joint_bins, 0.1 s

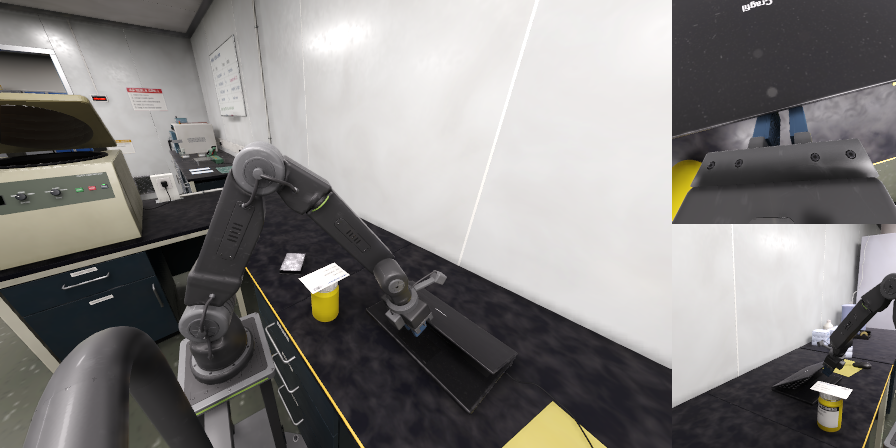R joints 17 21 118 1 14 -21, 421 -179 100, 44 -13 -89, 1 -99 15, 15. Camera 65 -420 567, 44 78 -44, 87 -49 0

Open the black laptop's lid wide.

126 126 119 125 138 132 40
